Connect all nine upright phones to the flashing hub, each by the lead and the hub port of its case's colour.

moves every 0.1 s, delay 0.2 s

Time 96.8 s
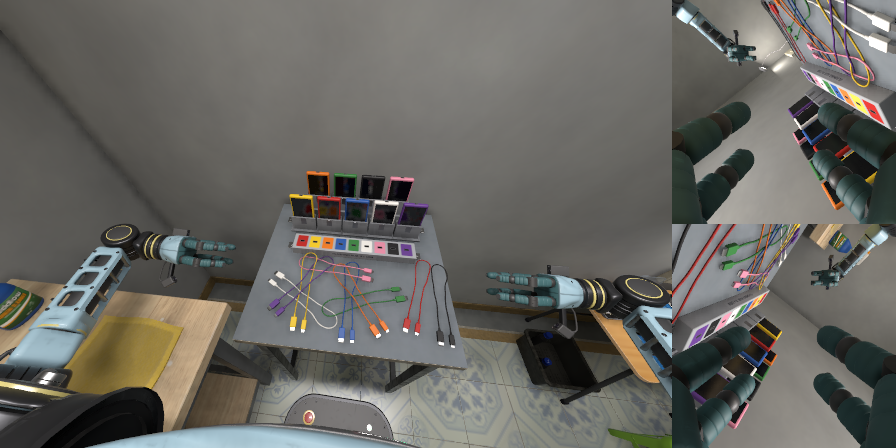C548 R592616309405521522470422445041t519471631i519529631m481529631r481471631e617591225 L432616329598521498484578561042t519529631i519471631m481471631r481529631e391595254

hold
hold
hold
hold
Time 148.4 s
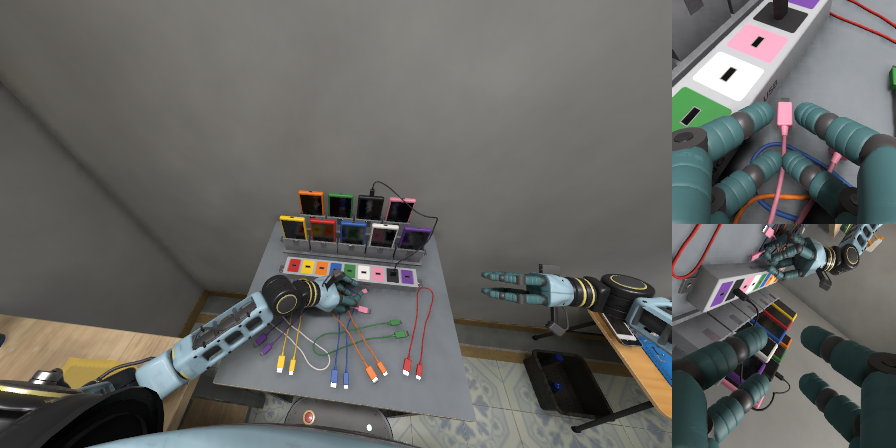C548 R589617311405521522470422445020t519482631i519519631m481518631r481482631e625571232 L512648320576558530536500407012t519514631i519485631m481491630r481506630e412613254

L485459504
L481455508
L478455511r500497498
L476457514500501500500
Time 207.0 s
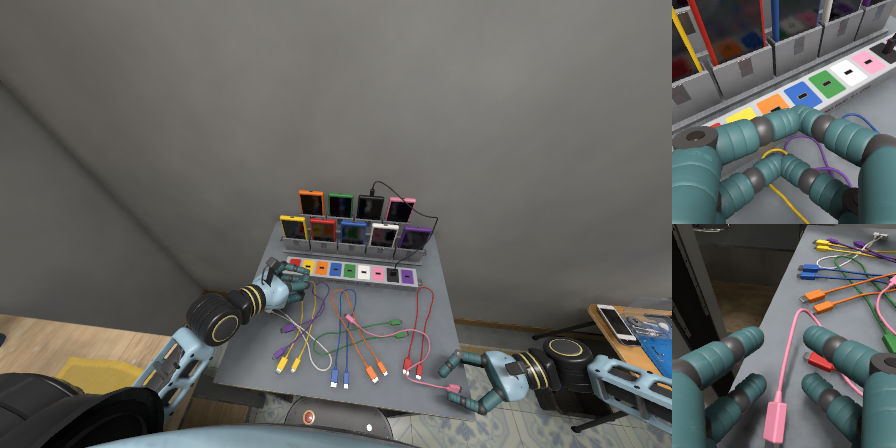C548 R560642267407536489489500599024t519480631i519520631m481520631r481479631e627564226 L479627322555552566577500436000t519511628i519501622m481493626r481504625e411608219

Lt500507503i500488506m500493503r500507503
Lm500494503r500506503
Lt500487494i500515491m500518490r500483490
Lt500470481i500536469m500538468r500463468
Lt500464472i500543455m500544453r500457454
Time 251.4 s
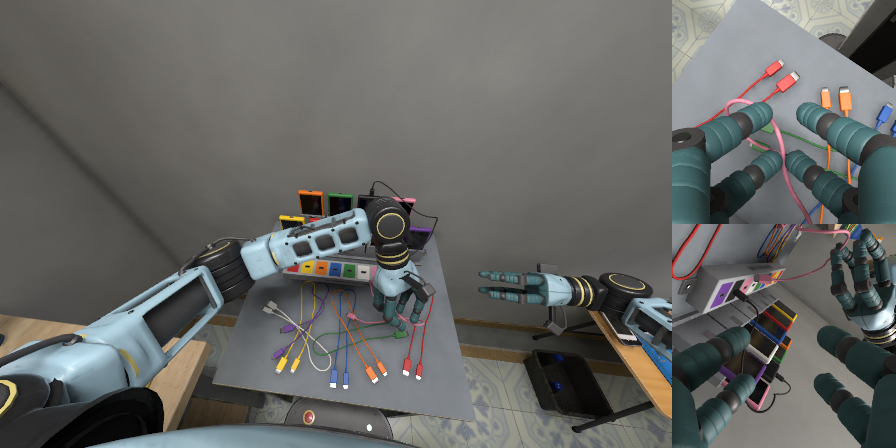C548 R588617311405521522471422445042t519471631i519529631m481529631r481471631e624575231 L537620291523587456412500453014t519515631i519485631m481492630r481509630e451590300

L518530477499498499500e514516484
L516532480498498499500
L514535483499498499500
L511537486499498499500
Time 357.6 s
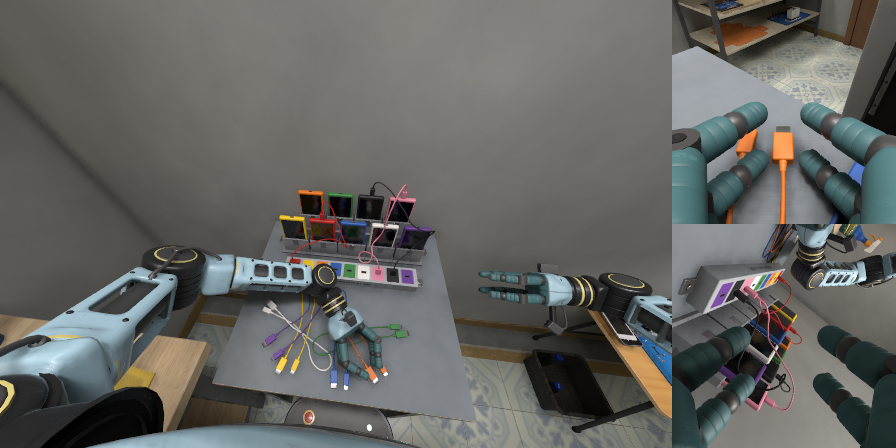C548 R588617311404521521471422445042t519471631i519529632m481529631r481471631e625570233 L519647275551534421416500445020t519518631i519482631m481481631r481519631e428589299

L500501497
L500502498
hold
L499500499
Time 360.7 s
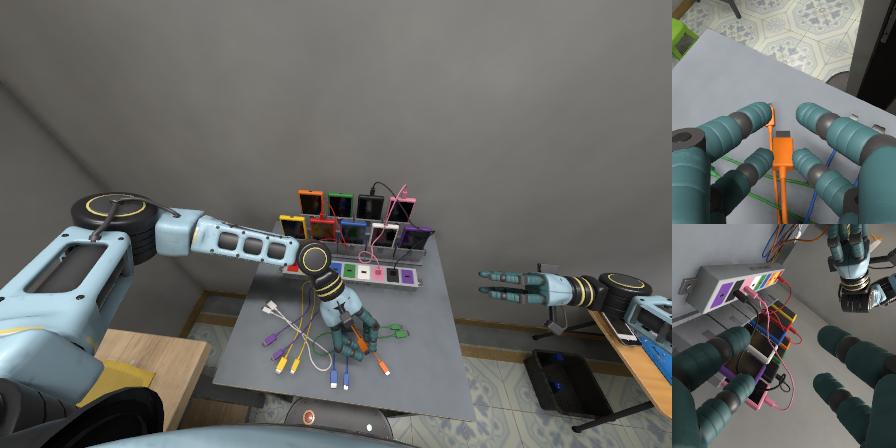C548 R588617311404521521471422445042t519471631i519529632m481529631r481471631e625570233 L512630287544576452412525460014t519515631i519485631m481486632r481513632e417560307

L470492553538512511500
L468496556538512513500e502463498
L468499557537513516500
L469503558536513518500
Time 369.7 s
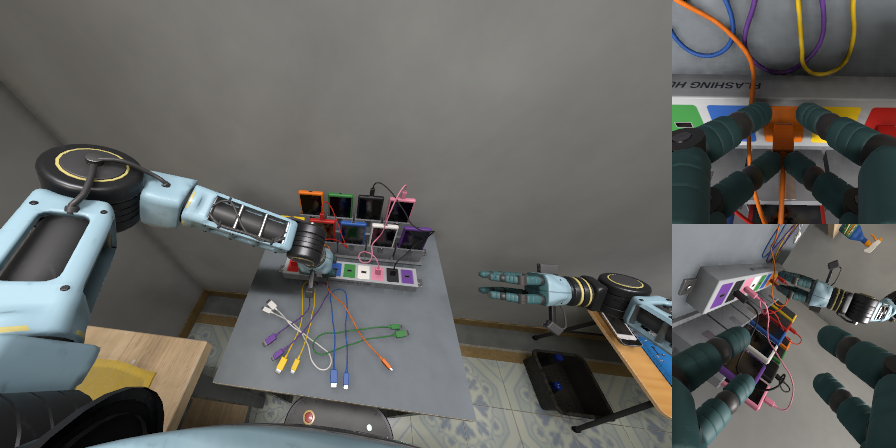C548 R588618311404521521471422445042t519471631i519529632m481529631r481471631e625571233 L489639335505594533401501511014t519515631i519485631m481491629r481508628e421548309

hold
hold
hold
L499504500499500500500t500503500i500497500m500489503r500512503
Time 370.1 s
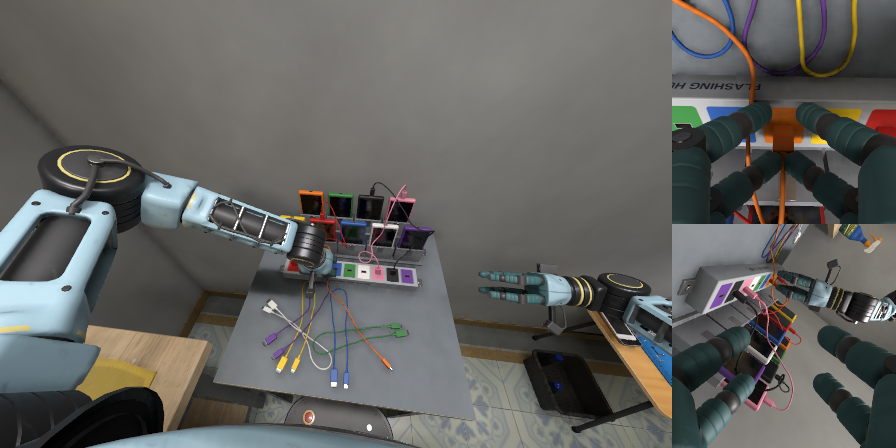C548 R588618311404521521471422445042t519471631i519529632m481529631r481471631e625571234 L489639335505594534401501511014t519515631i519485631m481491628r481508628e421548310

L499500499500500500500m500487503r500515504
L499499499m500485504r500516504
Li500499500m500487503r500514503
Lm500498501r500502501
L498497495m500503500r500497500
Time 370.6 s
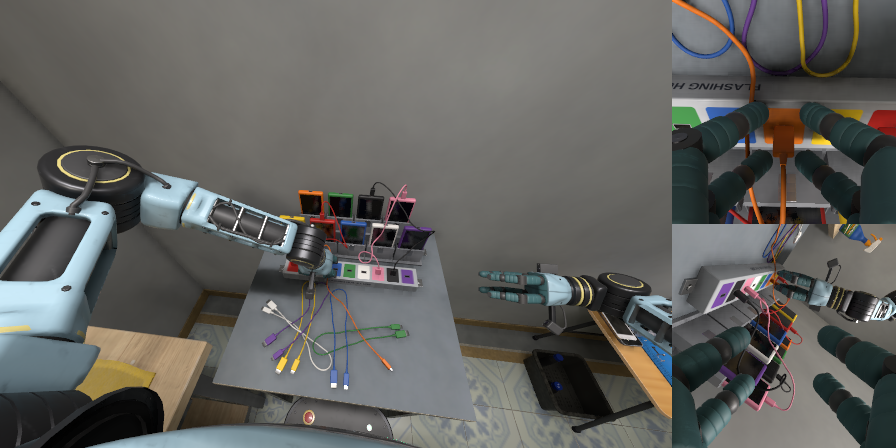C548 R588617311404521521471422445042t519471631i519529632m481529631r481471631e625570232 L489639334505594534401501511020t519518631i519482631m481480631r481520631e421548308

L497494485m500505499r500495499
L497489473499499498500
L500483463492496492500e484491493
L504479458484492486500e474494489
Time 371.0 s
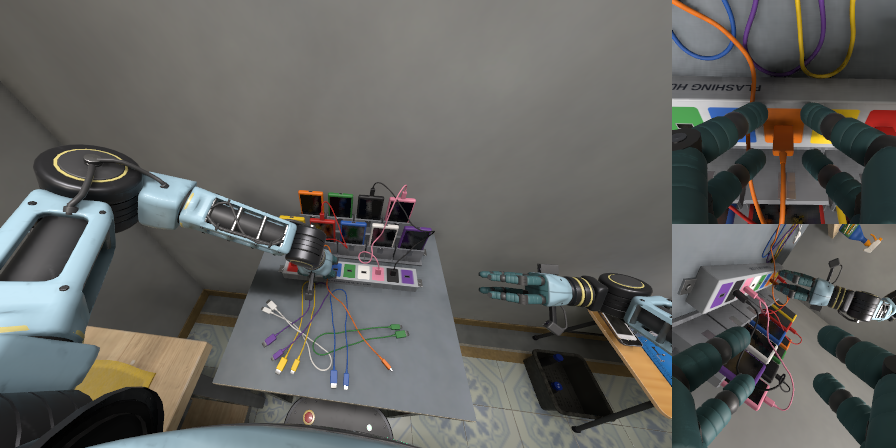C548 R588617311404521521471422445042t519471631i519529632m481529631r481471631e625570233 L489638332505594534401501511020t519518631i519482631m481481632r481520632e420547308

L513481456475488480500r500499500e473500488
L521485456470486478500
L529491457466485478500
L534495458464485480500
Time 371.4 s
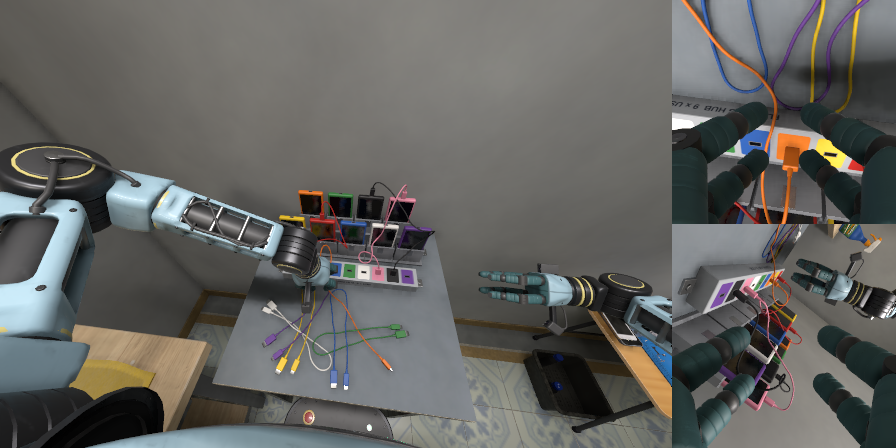C548 R588617311404521521471422445042t519471631i519529632m481529631r481471631e626570233 L491632318518597517402518500020t519518631i519482631m481482631r481519631e412546305

L537499458463485481500
L539502459462486483500
L541505459460487485500
L541508460459488487500
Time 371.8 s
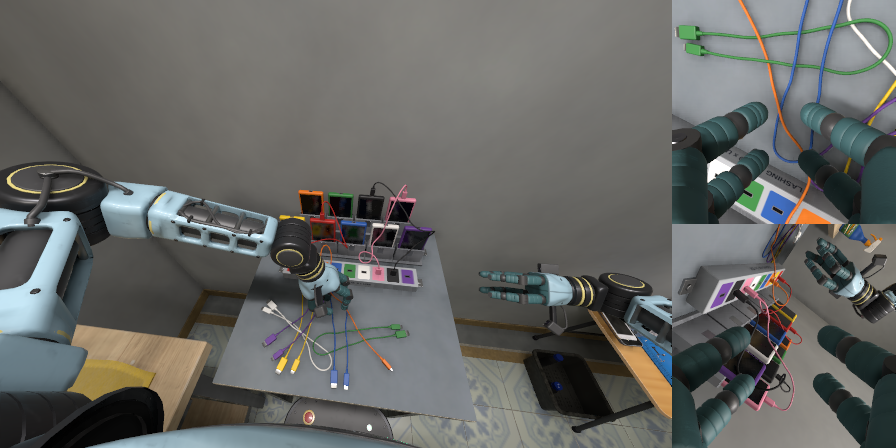C548 R588617311404521521471422445042t519471631i519529632m481529631r481471631e625570233 L503630302539591483410533472020t519518631i519482631m481482631r481518631e411555304

L540512463459490489500
L539515466458491491500e525556495
L536520470458493492500e530560490
L531525474459494494500e533560485
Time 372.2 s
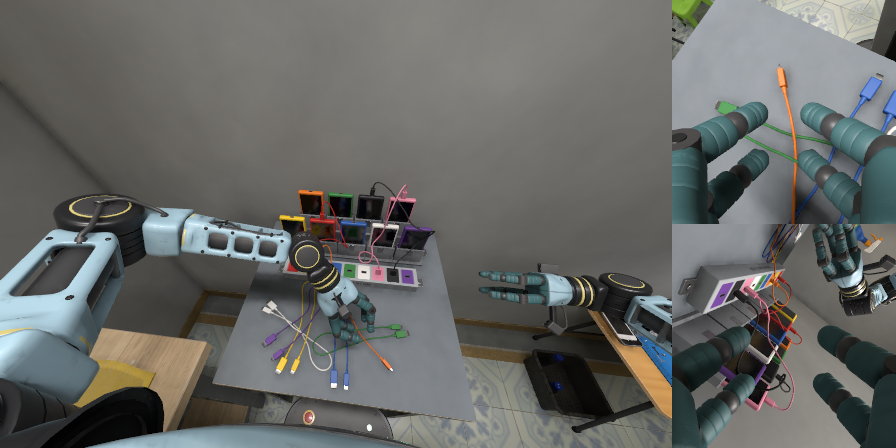C548 R588617311405521521471422445042t519471631i519529632m481529631r481471631e625570233 L517633289554569452419526447020t519518631i519482631m481482631r481518631e417571305

L523528481467496495500e531552483
L515528487478497497500
L508520492489498498500
L503511496495499499500
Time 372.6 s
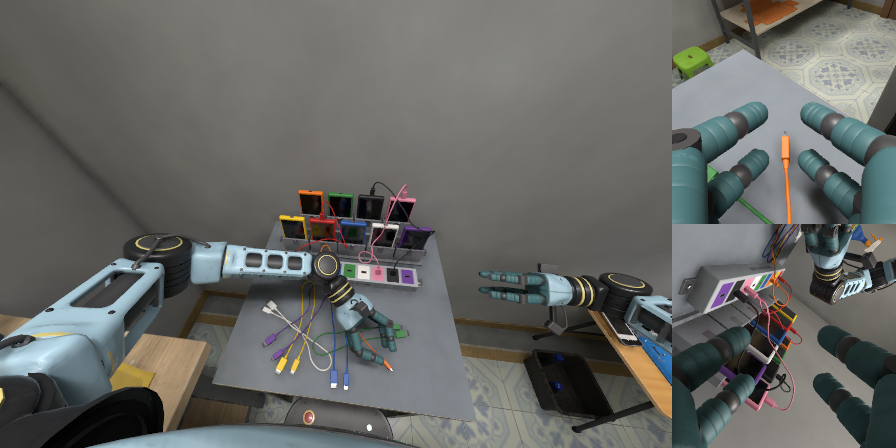C548 R588617311405521521471422445042t519471631i519529632m481529631r481471631e625570233 L527640281560540431423504436020t519518631i519482631m481482631r481518631e427588300

hold
L499501499500500500500
hold
hold
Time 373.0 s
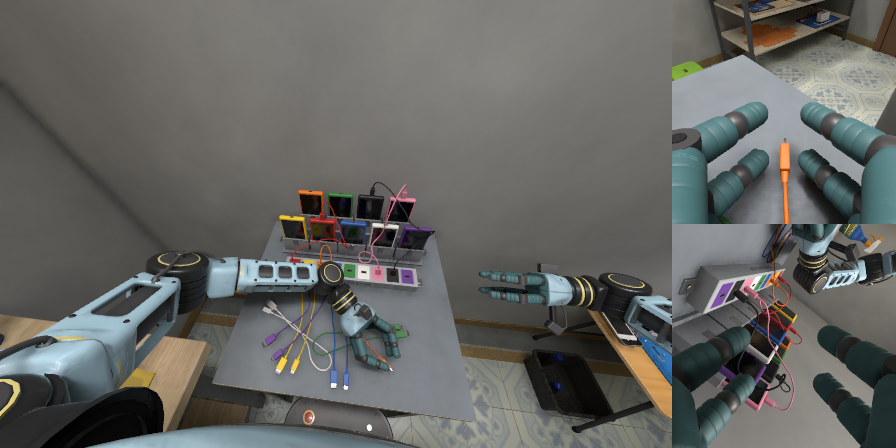C548 R588617311405521521471422445042t519471631i519529632m481529631r481471631e625570233 L529644280561534429424500435020t519518631i519482631m481482631r481518631e429591298

L499500498t500496499i500507498m500507498r500494498
L500501497t500483493i500526488m500526488r500474488
L501503496t500494498i500510497m500510497r500490497
L501504496t500482491i500527484m500527484r500473484
L500505497t500506504i500490505m500492504r500508504
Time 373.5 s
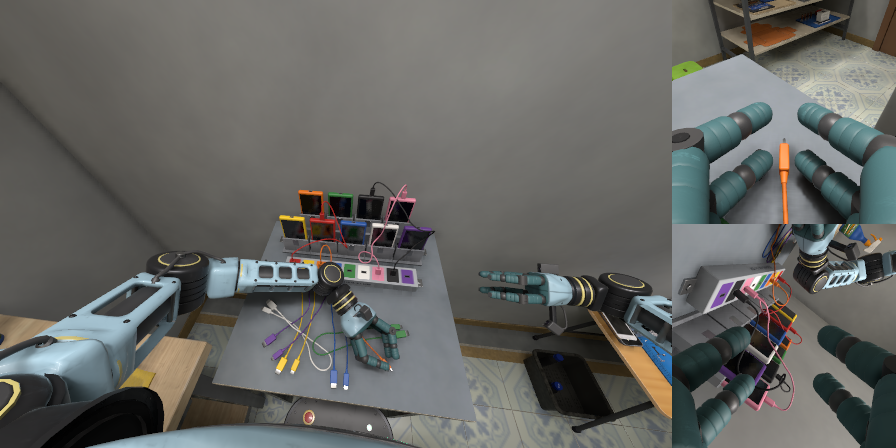C548 R588617311404521521471422445042t519471631i519529632m481529631r481471631e625570233 L529645279561534429424500435000t519509628i519494627m481494627r481507627e430591298

L499499499i500489505m500491504r500509504
L499499499
Lm500493503r500507503
Lr500503501
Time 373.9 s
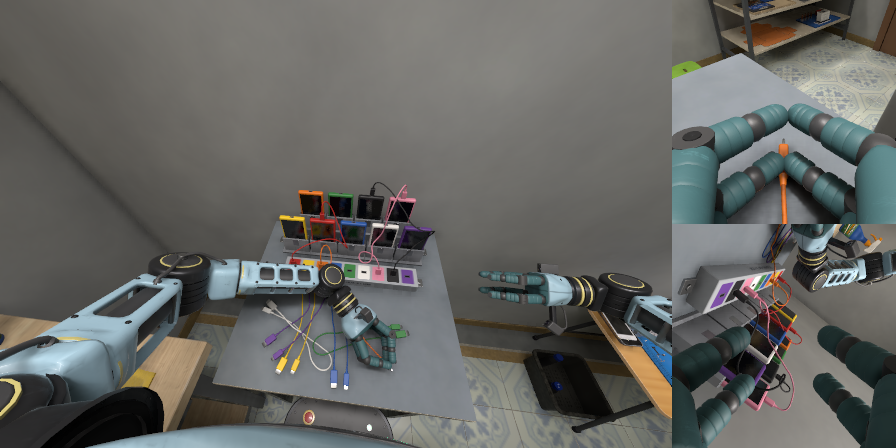C548 R588617311405521521471422445042t519471631i519529632m481529631r481471631e625570233 L529645279561534429424500435007t519513631i519490630m481489630r481511630e430592298

Li500499500m500499500r500501500
hold
Lm500501500r500499500
L499500500
L497500502
L496500504
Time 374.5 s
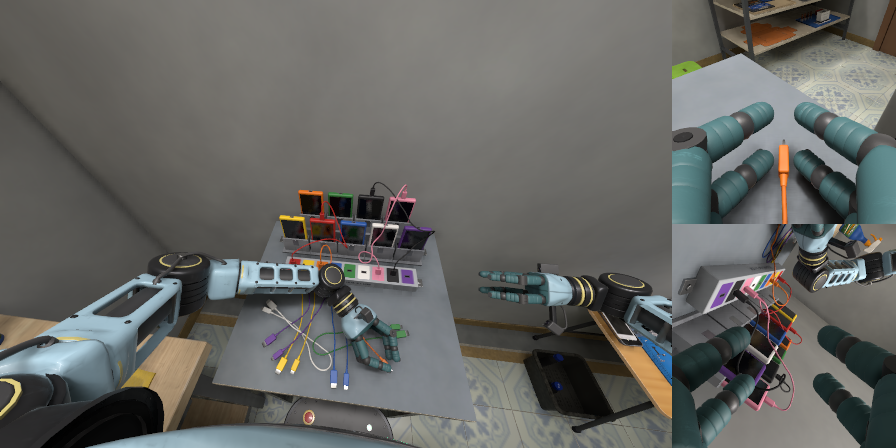C548 R588617311404521521471422445042t519471631i519529632m481529631r481471631e625570233 L529645278561534429424500435012t519514631i519486631m481485631r481515631e430592298

L495500506
L495500506
L496501505500500501500
L497503503
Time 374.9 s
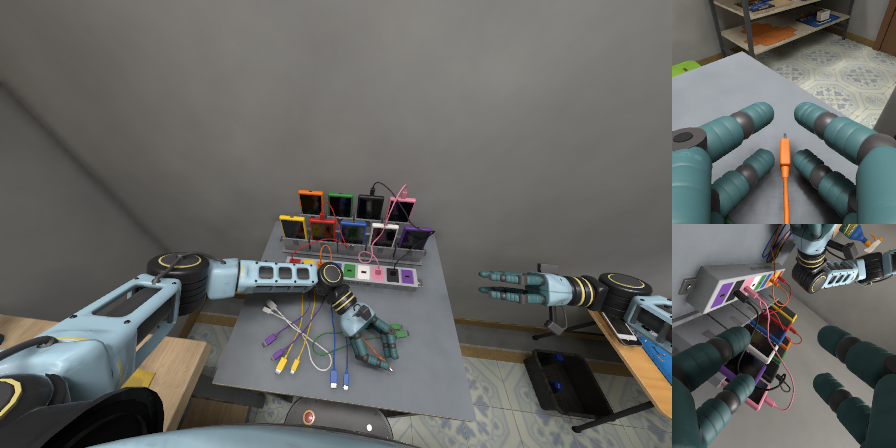C548 R588617311404521521471422445042t519471631i519529632m481529631r481471631e625570233 L528645280561534429424500435012t519514631i519486631m481486631r481514631e429592298

L499504500
L500504498
L501503496
L501502495
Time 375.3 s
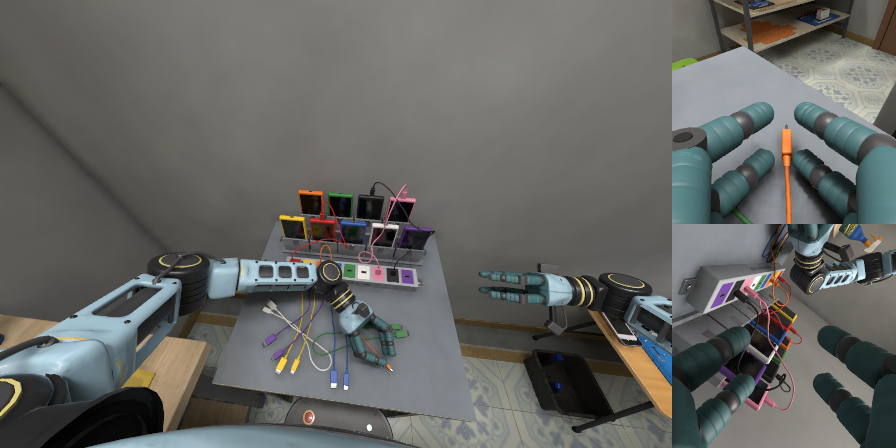C548 R588617311404521521471422445042t519471631i519529632m481529631r481471631e625570233 L528647281561535429424500435012t519514631i519486631m481486631r481514631e430592298

L501501494
L501500493
L502500493
L502500494
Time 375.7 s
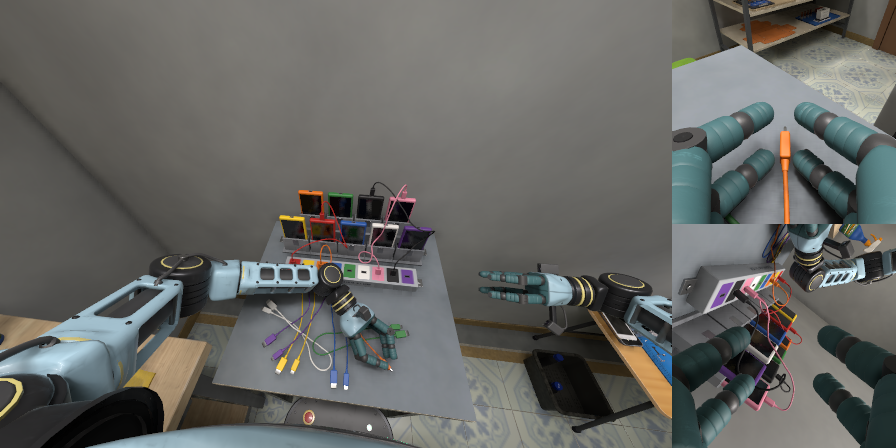C548 R588617311404521521471422445042t519471631i519529632m481529631r481471631e625570233 L528647279561535429424500435012t519514631i519486631m481486631r481514631e430592298

L502501496
L501502498
L500502499
L499499499
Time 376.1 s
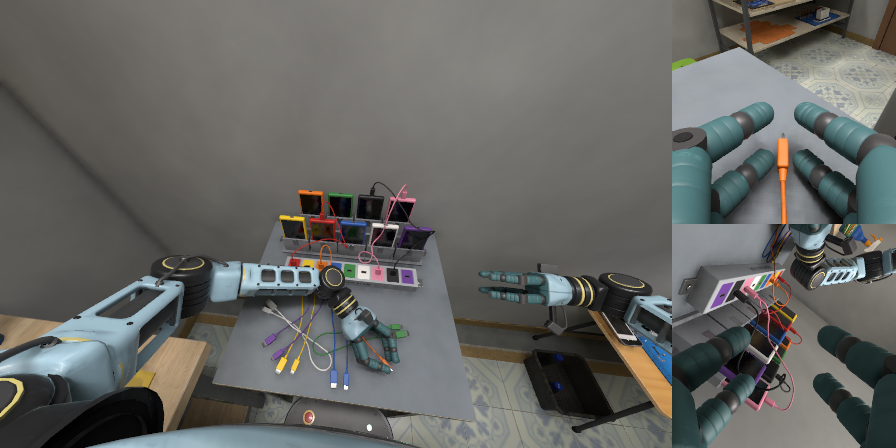C548 R588617311404521521471422445042t519471631i519529632m481529631r481471631e625570233 L529647278561535429424500435012t519514631i519486631m481486631r481514631e431593297

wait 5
Lt500504500i500496500m500503500r500497500
Lt500513499i500487500m500513495r500487495
Li500488500
L499500499t500509500m500512495r500488495
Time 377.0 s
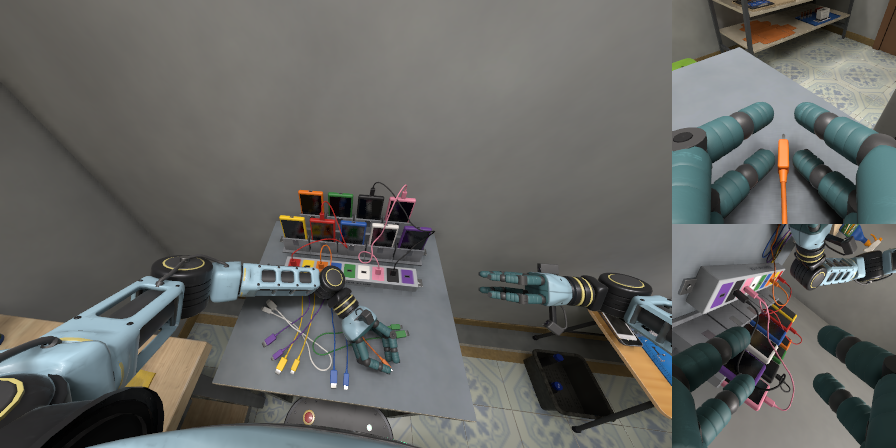C548 R588617311404521521471422445042t519471631i519529632m481529631r481471631e625570233 L529647278561535429424500435016t519516631i519484631m481487631r481513631e431593297

Lm500518491r500482491
Lm500520490r500480490
hold
hold
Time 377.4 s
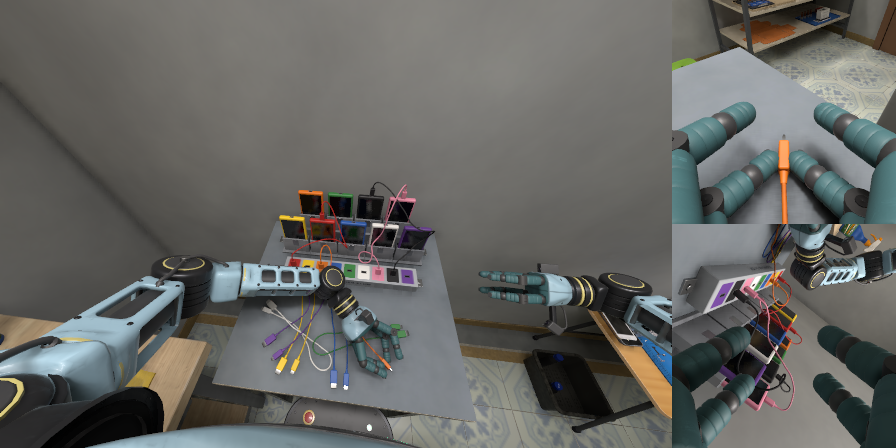C548 R588617311404521521471422445042t519471631i519529632m481529631r481471631e625570233 L529647278561535429424500435038t519527631i519473631m481491630r481509630e431593297

hold
L504489498
L512478497500499500500
L524468497502494503500
L535463497504488506500
L543462499506483508500e514469521
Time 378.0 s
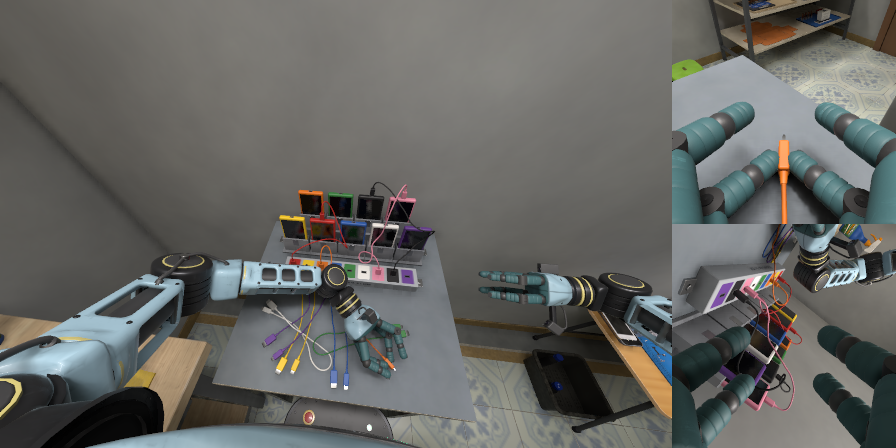C548 R588617311404521521471422445042t519471631i519529632m481529631r481471631e625570233 L533642278562536430425499434038t519527631i519473631m481491630r481509630e431591299

L548463502506480509500e522461524
L550466508506478508500e532454524
L550468512506478508500
L549470518506479507500
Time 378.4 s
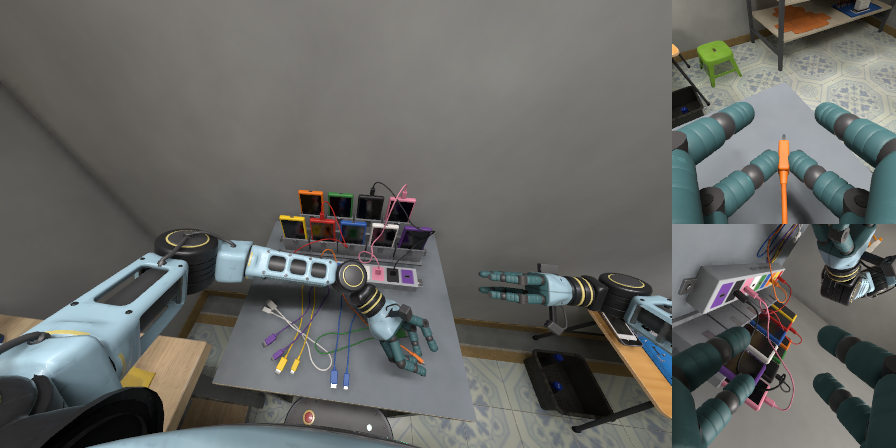C548 R588617311404521521471422445042t519471631i519529632m481529631r481471631e625570233 L549630279570547447441497420038t519527631i519473631m481491630r481509630e438579306

L548472523505481506500
L546474529505483505500
L543477533504485504500
L535481531503488503500
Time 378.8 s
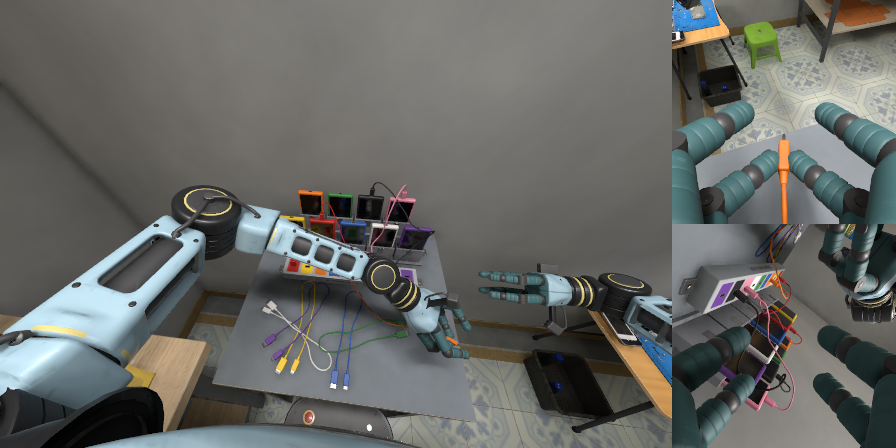C548 R588617311404521521471422445042t519471631i519529632m481529631r481471631e625570233 L565622286576555466460498408038t519527631i519473631m481491630r481509630e453561311

L526485526502492502500
L514491517502495501500
L506495509
hold
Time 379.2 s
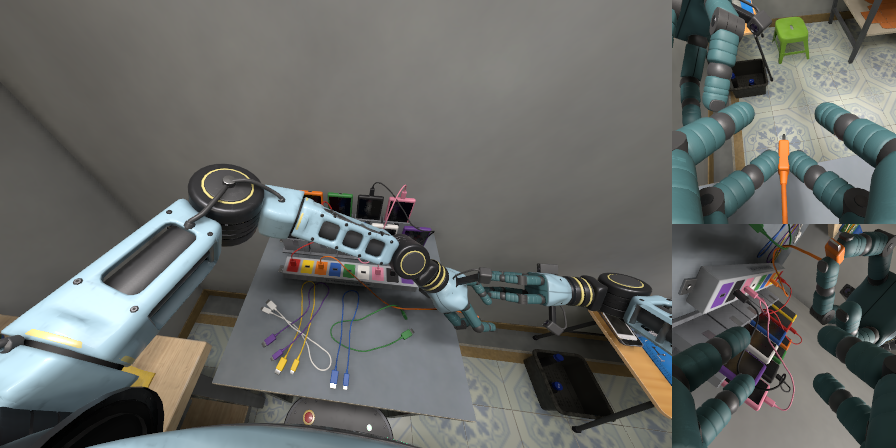C548 R588617311404521521471422445042t519471631i519529631m481529631r481471631e625570233 L575616296577559475470499405037t519527631i519474631m481491630r481509630e462555309

hold
Ri500501500
hold
hold
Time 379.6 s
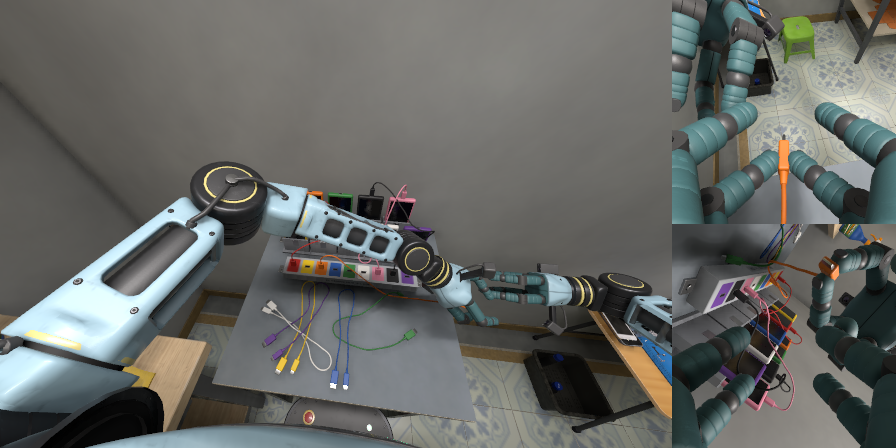C548 R588617311404521521471422445041t519471631i519528631m481529631r481471631e625570233 L576616297577559476471500404036t519527631i519475631m481491630r481509630e462554309

Ri500502500
hold
Ri500503500
hold
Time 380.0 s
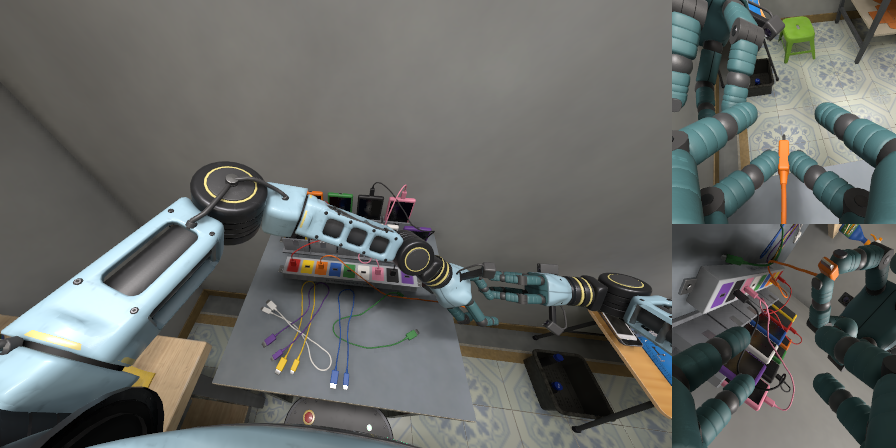C548 R588617311404521521471422445040t519471631i519528631m481529631r481471631e625570233 L576616297577559476471500404036t519527631i519475631m481491630r481509630e462554309

hold
Ri500503500
hold
hold
